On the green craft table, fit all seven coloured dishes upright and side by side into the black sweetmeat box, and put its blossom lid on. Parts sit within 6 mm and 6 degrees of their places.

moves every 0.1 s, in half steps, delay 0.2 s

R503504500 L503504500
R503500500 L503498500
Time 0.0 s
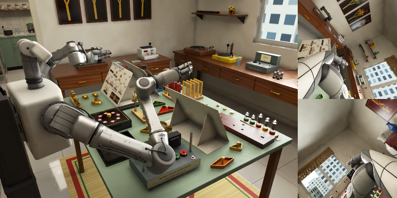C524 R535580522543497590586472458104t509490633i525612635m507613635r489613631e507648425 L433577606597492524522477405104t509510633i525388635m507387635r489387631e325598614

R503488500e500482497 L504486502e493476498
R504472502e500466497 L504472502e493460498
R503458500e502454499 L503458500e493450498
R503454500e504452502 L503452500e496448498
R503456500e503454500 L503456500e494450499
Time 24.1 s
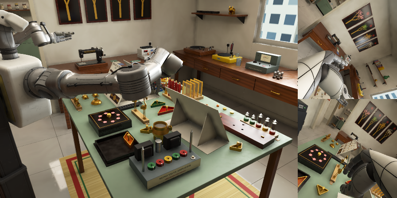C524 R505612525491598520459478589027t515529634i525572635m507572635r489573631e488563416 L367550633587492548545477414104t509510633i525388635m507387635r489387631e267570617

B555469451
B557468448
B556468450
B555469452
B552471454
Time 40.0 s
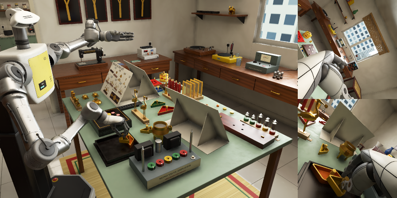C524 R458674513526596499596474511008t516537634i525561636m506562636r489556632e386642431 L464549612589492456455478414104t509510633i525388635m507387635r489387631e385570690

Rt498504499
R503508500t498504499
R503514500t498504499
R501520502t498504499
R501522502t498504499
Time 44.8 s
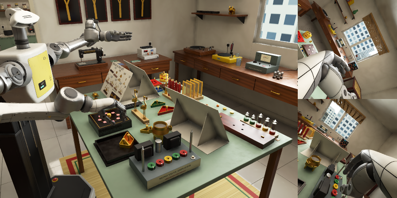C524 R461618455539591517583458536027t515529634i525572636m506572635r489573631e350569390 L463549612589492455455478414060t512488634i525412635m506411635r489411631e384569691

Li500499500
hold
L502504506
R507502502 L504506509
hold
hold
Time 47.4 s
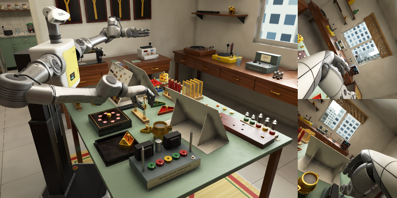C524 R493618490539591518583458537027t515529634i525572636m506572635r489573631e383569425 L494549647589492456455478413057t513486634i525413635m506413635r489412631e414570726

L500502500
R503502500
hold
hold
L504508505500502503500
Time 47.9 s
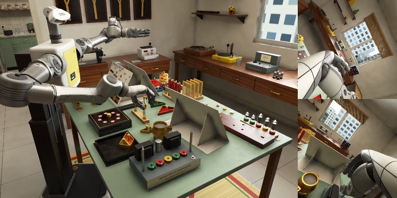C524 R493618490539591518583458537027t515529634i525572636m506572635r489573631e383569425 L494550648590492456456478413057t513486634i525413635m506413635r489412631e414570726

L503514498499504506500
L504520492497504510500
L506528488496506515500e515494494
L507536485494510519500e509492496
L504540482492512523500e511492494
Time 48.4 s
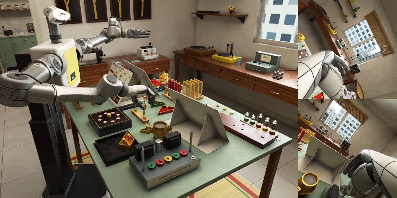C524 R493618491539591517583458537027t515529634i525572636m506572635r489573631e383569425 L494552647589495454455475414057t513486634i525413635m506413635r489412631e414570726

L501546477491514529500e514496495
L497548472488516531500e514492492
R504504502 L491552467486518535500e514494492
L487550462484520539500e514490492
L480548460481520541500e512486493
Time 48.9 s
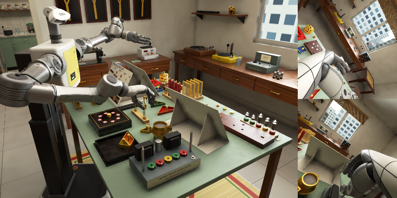C524 R493618491539591517583458537027t515529634i525572636m506572635r489573631e383569425 L494563640583510445453458422057t513486634i525413635m506413635r489412631e415569725

L475544456476520542500e514490492
L468536454472520546500e516490488
L463526450467520549500e516492491
L462512449464520552500e516488491
L462498449459518552500e514486492
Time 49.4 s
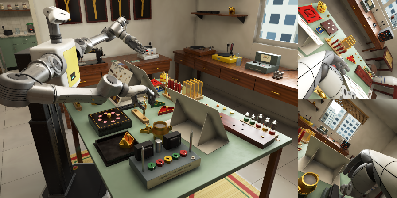C524 R493618491539591517583458537027t515529634i525572636m506572635r489573631e383569425 L487575627565525428463428442057t513486634i525413635m506413635r489412631e417567724

L463482450455514553500e514488492
L467468452452512556500e514488492
L472460456450510557500e511484492
L485452463446506558500e510490493
L501442472444500559500e508488494
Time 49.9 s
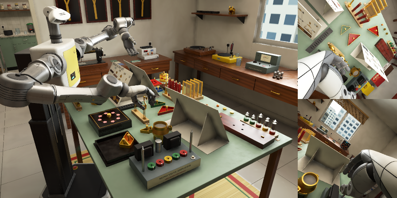C524 R493618491539591517583458537027t515529634i525572636m506572635r489573631e383569425 L476572612543519411499402479057t513486634i525413635m506413635r489412631e419564723

L523432483441494558500e506490495
L544428495441488558500e506490495
L570428511441480558500e505490496
L593432526441474558500e505490496
L612442544442468560500e504486495
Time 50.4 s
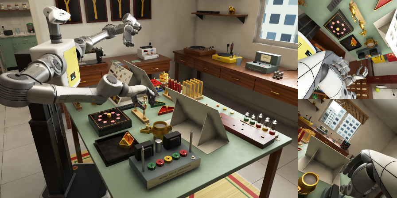C524 R493618491539591517583458537027t515529634i525572636m506572635r489573631e383569425 L477554604542494409549418528057t513486634i525413635m506413635r489412631e420561722

L628458562445462560500e502486496
L641476580447456559500e500488497
L647498598451452558500e499490498
L645522612454450559500e497490500
L637542625457450559500e497490500
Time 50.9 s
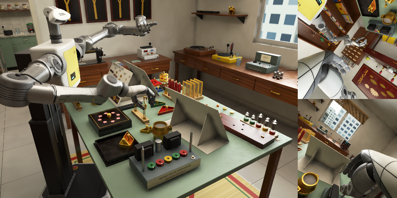C524 R493618491539591517583458537027t515529634i525572636m506572635r489573631e382569425 L508539618573485434563478575057t513486634i525413635m506413635r489412631e421558721

L627562635460448560500e496492501
L613580640461448559500e496492501
L595592642463448557500e494492502
L576604643467450557500e494492502
L561620656474448556500e492498503
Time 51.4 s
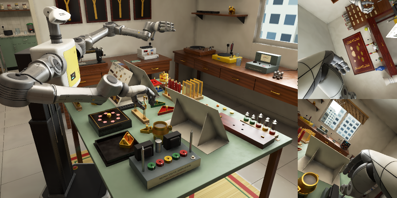C524 R493618491539591517583458537027t515529634i525572636m506572635r489573631e382569425 L543551652595513473520536591057t513486634i525413635m506413635r489412631e421555721

L548638676484444556500e495504504
L524650681490444557500e495506506
L499648667493452558500e495510504
L477642644490460557500e494510505
L463626629489466553500e501502502
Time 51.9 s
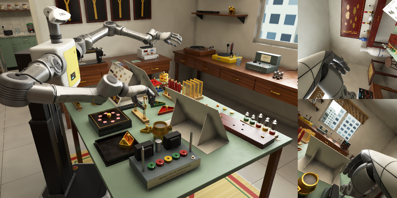C524 R493618491539591517583458537027t515529634i525572636m506572635r489573631e382569425 L555585695581557510456549575057t513486634i525413635m506413635r489412631e420555721

L452612607487470549500e498498501
L447598584483476547500e500498500
L445582563480478544500e500496500
L448564544480482540500e500496500
L450552530480486537500e498500501
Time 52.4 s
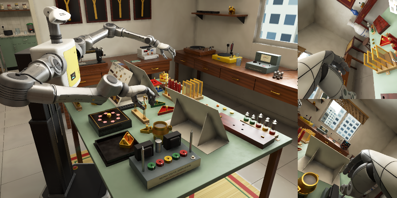C524 R493618491539591517583458537027t515529634i525572636m506572635r489573631e382569425 L544616722546587519421530554057t513486634i525413635m506413635r489412631e419558722

L457540519481492529500e498498501
L462532513482494523500e498496501
L472524509486494518500
L478520504489496516500
L487514502493498510500
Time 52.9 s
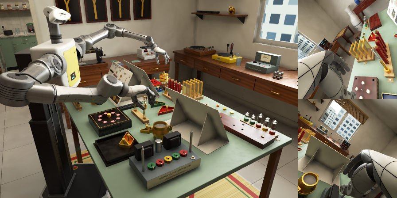C524 R493618491539591518583458537027t515529634i525572636m506572635r489573631e382569425 L527631730513599504408510538057t513486634i525413635m506413635r489412631e419559722

L495508504495500506500
hold
L502506503
hold
hold
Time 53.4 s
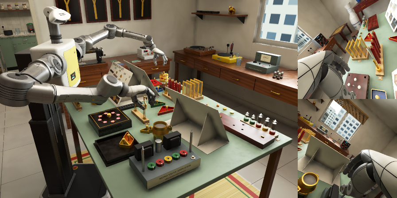C524 R493618491539591517583458537027t515529634i525572636m506572635r489573631e382569425 L523633730505600498407505536057t513486634i525413635m506413635r489412631e419560722

hold
hold
L504506502
hold
L504506502
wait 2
L502510503
L500536500t501496500i500504500m500504500r500504500
L496566498t501493500i500507500m500507500r500507500
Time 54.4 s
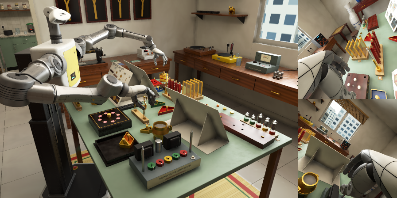C524 R493618491539591517583458537027t515529634i525572636m506572635r489573631e382569425 L523633730505600498407505536057t513486634i525413635m506413635r489412631e420560722

L494590495t502490500i500510500m500510500r500510500e503520500
L491602494t502489500i500511500m500511500r500511500
L491606494t500498500i500502500m500501500r500506500
L491606494t501486497i500508498m500504499r500506500
L494600495t500501500i500502500m500502500r500501500
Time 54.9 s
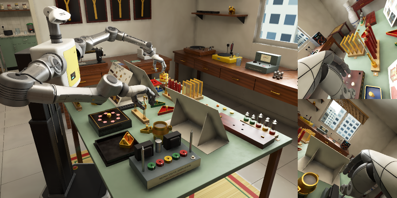C524 R493618491539591517583458537027t515529634i525572636m506572635r489573631e382569425 L521650728505600498407505536038t514476634i525423635m506423635r489422631e421566722

L496592498t500498500i500504500m500505500r500502500e512538493
L497578500t500497500i500501500m500501500
L501560502t502481495i499509497m500505498
L502534503t500500501i500500501m500501500
L502514503t499498500i500502500m500502500
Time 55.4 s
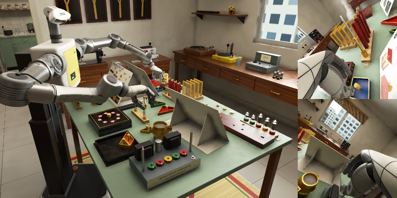C524 R493618491539591517583458537027t515529634i525572636m506572635r489573631e382569425 L519674726505600498407505536028t515471634i525428635m506427635r489427631e425580720

L502504503t498510503i501495502m500498501
hold
L504506502t499505501
L504520502
L504534502
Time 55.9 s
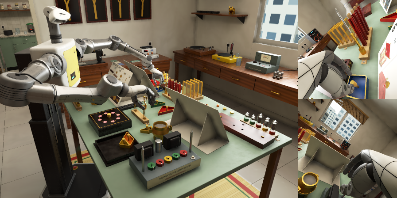C524 R493618491539591518583458537027t515529634i525572636m506572635r489573631e382569425 L519678726505600498407505536024t515469634i525429635m506428635r489427631e425583720

L504536502
L502530503502500499500
L502518503
hold
hold
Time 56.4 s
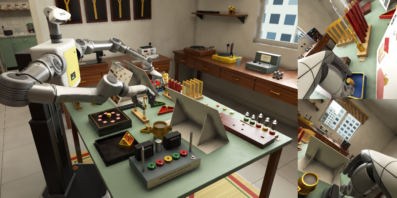C524 R493618491538591517583458537027t515529634i525572636m506572635r489573631e382569425 L519684726505600498407505536027t515471634i525428636m506428635r489427631e426588719

Lt500497500i500502500m500501500r500502500
Lt501494500i500506500m500504500r500505500
hold
Lt501495500i500506500m500504500r500505500
Lt501496500i500506500m500504500r500505500
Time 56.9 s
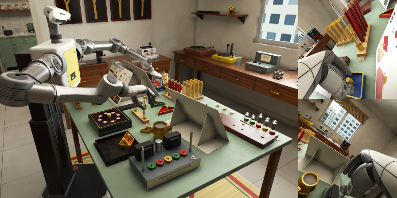C524 R493618491539591517583458537027t515529634i525572636m506572635r489573631e382569425 L519684726505600499407506536021t516467634i525431636m506430635r489430631e426588719

Lt501496500i500506500m500504500r500505500
Lt501496500i500506500m500504500r500505500
Lt500498500m500504500r500505500
Lt500501500i500501499m500505500r500505500
Lt500496499i499504499m501500500r500506500
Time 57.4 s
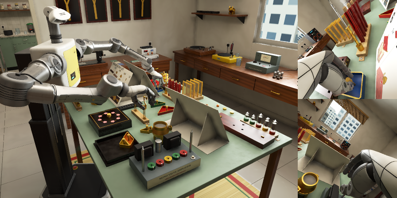C524 R493618491539591518583458537027t515529634i525572636m506572635r489573631e382569425 L519684726505600499407506536009t516462635i525439636m506436635r489437631e426588719

Lt501491497i499505498m500500499
Lt501489497
L502504503t501490497i499505498m500502499
L504492502t501492498m500504499
L504476502t500493498
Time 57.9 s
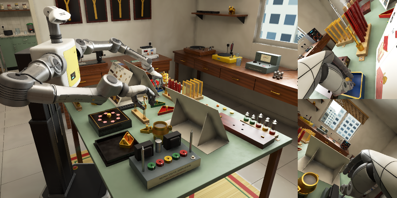C524 R493618491539591517583458537027t515529634i525572636m506572635r489573631e382569425 L519684726505600499407506536006t517460634i525441635m506435635r489444631e426588719

L501452502500502500500t500493498m500504498
L502430499500504500500t500492498e485428516
L498414491498506501500t500491497i499505498m500504498
L496408481498508501500t501491497
L489412466500510503500t501490496i499506498
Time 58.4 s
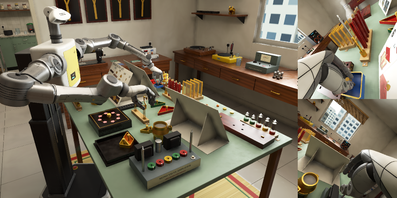C524 R493618491539591517583458537027t515529634i525572636m506572635r489573631e382569425 L519672725506600499408506538006t517460634i525441635m506436635r489444631e424579721

L484422447500510503500t501490497m500505498
L481432434498510501500t500490497e468428507
L485440426498512501500t500490497e474438502
L489444421498512501500t500490497e479444498
L492446419498512501500t500490497
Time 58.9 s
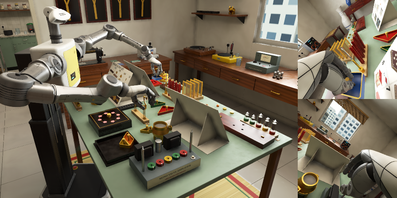C524 R493618491539591517583458537027t515529634i525572636m506572635r489573631e382569425 L514649712505600498411505546005t517460634i525442635m507436635r489444631e416561724

L494446418500512500500t500490497
L494446418498512501500t500490497
L497444418498512501500t500490497
L499446418498512501500t500490497
L497448415498512501500t500490497e504472489
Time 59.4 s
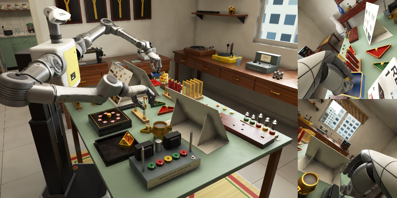C524 R493618491539591517583458537027t515529634i525572636m506572635r489573631e382569425 L512633689505600498417505555005t517460634i525442635m507436635r489444631e413550723

L497452415498510501500t500490497e509470486
L497460415500508500500t500490497e511472484
L497472418500508500500t500490497e517482485
L494492428497506500500t500490497e518488487
L494510445t500490497
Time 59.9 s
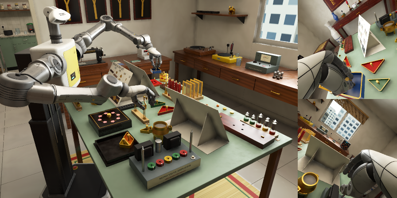C524 R493618491539591517583458537027t515529634i525572636m506572635r489573631e382569425 L510620666504600498422505563005t517460634i525442635m507436635r489444631e415544720

L497514472t500490497
L502508493t500490497
Lt500490497i499505499
L502504503t500490497
Lt500490497
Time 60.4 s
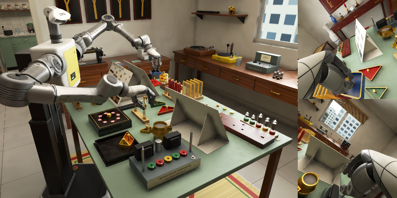C524 R493618491538591517583458537027t515529634i525572636m506572635r489573631e383569425 L509620656505600497423505564005t517460634i525442635m507436635r489444631e419543718

Lt500490497m500506498 B498494496
Lt500490497 B493483489
Lt500490497 B488471481
Lt500490497 B484460474
Lt500490497m499506497 B480451468
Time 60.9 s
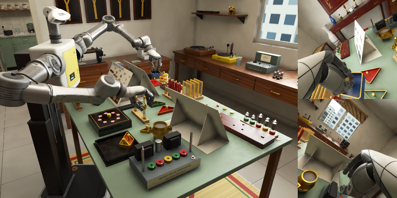C524 R490618485539591516584458535027t515529634i525572636m506572635r489573631e379569422 L510621649504600496425506565005t517460634i526442636m507436635r489444631e419543714

Lt500490497 B477445464
Lt500490497 B475442462
Lt500490496 B476441462
Lt500490496 B476442463
L499500508500500500500t500490497 B478447465
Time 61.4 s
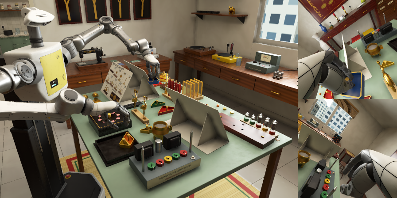C524 R463618440541591512587458524027t515529634i525572636m506572635r489573631e348569394 L503620601504600496434506574004t517460634i526442636m506436635r489444631e424543679

Lt500491497 B480454469
Lt500491497 B484463476
Lt500491497 B489474483
Lt500491497 B494486490
Lt500491497
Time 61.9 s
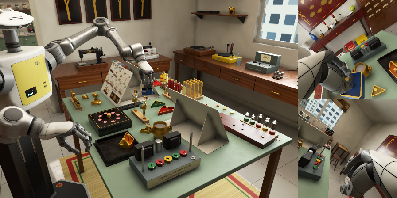C524 R434617404542590507589457515027t515529634i525572636m506572635r489573631e314569370 L492620560504600496442506581004t517460634i526443636m506436635r489444631e421543645

Lt499491497
Lt499491497
Lt499491497
Lt499491497
Lt499491497
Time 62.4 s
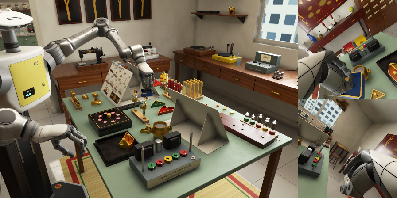C524 R433618401542591506590458514027t515529634i525572636m506572635r489573631e309569367 L492621556503600496443505582004t517460634i526443636m506436635r489444631e421543640

Lt499491497
Lt499491497
Lt499491497
Lt499491497
L502504499t499492498i499503499m501505498
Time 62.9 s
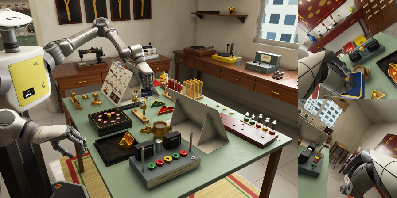C524 R433618401542591507590458513027t515529634i525572636m506572635r489573631e308569367 L492620556503600496443505582004t517460634i526443636m506436635r489444631e421543640

L491518482t498494498i499502499m501504498
L477536462500502500500t498495499i499501499
L465550446500506500500t498495498m500503498
L459558434498510501500t498496499m500503499
L456560430498510501500t498496499i500501500
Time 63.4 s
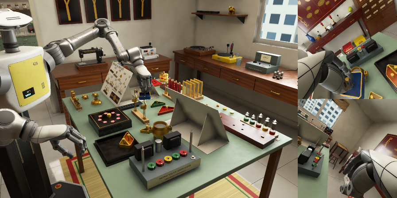C524 R433618401542591507590458513027t515529634i525572636m506572635r489573631e308569367 L488625550504600496444505583005t517460634i525442635m507436635r489444631e423544639

L457562428498510501500t498496499
L457560428498512501500t499496499
L458560429498512501500t499497499
L457562428497512500500t499497499
L458562426497512500500t499497499i499500500m500503499e540568453
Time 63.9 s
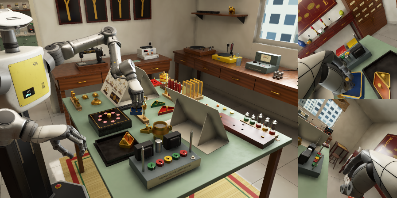C524 R433618401542591507590458513027t515529634i525572636m506572635r489573631e308568367 L476640530502600496452505588006t517461634i526442636m507435635r489444631e433555632

L459562428500512500500t499497499e540566443
Re494496502 L461562427500510500500t499496499e538566440
L462564429498510501500t499496499i500501499
L463568433498510501500t499496499
L468566444497508500500t499496499
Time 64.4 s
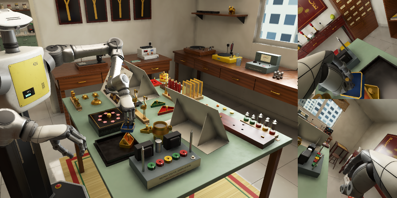C524 R433618401542591507590458513027t515529634i525572636m506572635r489573631e308568367 L464657510502600496462505592007t517461634i525441636m507436635r489444631e443573620

L475566456497508500500t499496499
L485558473t499496499
L495546486t499496499
L499528496500500500500t499496499
Lt499496499
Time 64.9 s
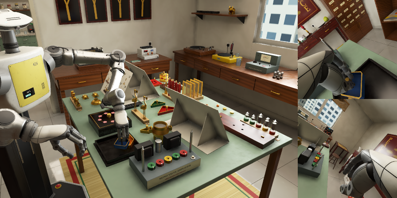C524 R433618401542591507590458513027t515529634i525572636m506572635r489573631e308568367 L457673498501600495468505594007t517461634i525441635m507435635r489444631e447591608

Lt499496499
Lt499496499
Lt499496499
Lt499496499
L501500502t499496499
L500500500t499496499
Lt499496499
L503502500t499496499
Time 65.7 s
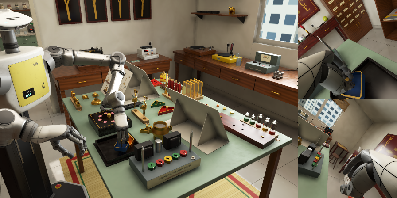C524 R433618401542591507590458513027t515529634i525572636m506572635r489573631e308569367 L457675498501600495467505594007t517461635i525441635m507435635r489444631e446594607

Lt499496499
Lt499496499
L503504500502502499500t499496499
L503506498504506499500t499496499
L502510496506506501500t499496499
L502514499504504499500t499496499
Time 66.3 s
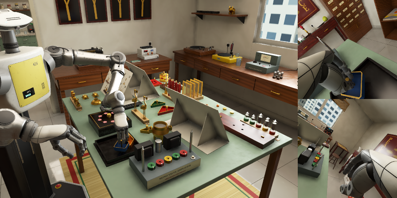C524 R433618401542591507590458513027t515529634i525572636m506572635r489573631e308569367 L457675497502600495468505595007t517461635i525441635m507435635r489444631e446594607

L504518502t499496499
L502522503t499496499
L502522503t499496499
L502520503t499496499
L502520503t499496499
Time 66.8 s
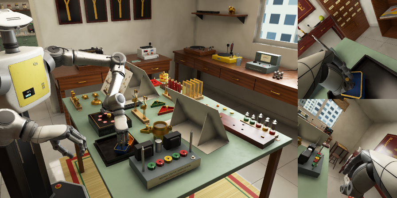C524 R433618401542591507590458513027t515529634i525572636m506572635r489573631e308569367 L457679497502600498471502596007t517461635i525441635m507435635r489444631e447594604

L504520502t499496499
L504514502t499496499
L502508503t499496499
Lt499496499e503498490
Lt499496499
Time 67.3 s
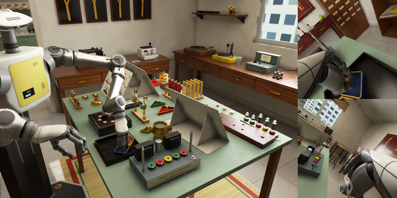C524 R433618401542591507590458513027t515529634i525572636m506572635r489573631e308569367 L457682497502600498471502596007t517461635i525441635m507435635r489444631e447598604

Lt499497499
Lt499497499
Lt499498499i500501500m500501499
Lt500499500i500499500m500501500
Lt500501500m500499500r500499500
Li500499500
Lt500501500i500499500m500499500r500498500
Lt500502500i500498500m500499500r500498500
Lt499505500i500494500m500495500r500494500
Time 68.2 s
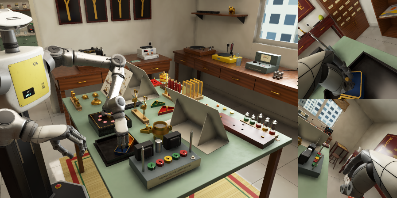C524 R433618401542591507590458513027t515529634i525572636m506572635r489573631e308569367 L457683497502600498471502596009t516462635i526440636m507434635r489443631e447597604

Lt499507500i500491500m500493500r500491500
Lt499505500m500495500r500491500
Lm500499500r500492500
Lm500502500
Li499500500m500503500
L508486507498496501500m500502500
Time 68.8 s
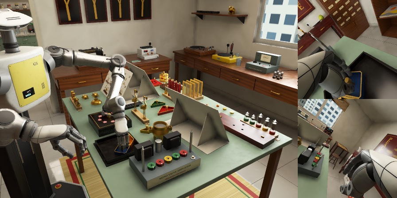C524 R433618401542591507590458513027t515529634i525572636m506572635r489573631e308568367 L457683497502600498471502596023t515468635i525430635m507428636r489432631e447597604

L516456518500490500500
L525436534501480502500t500502500i500498500m500498500r500497500
L534430547501470502500
L539434556501466502500e491454539
L543438558501464502500i500499500m500499500e490452537
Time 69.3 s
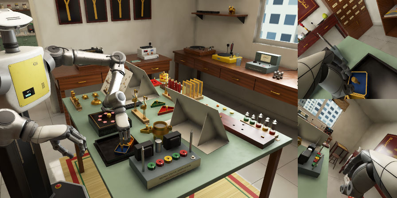C524 R433618401542591507590458513027t515529634i525572636m506572635r489573631e308568367 L460674501502600498464502593023t515469635i525430635m507430635r489429631e446592609

L542442556501462502500e489456533
L542448556501462502500
L542450556501462502500
L542454556503464500500
L542456556503464500500
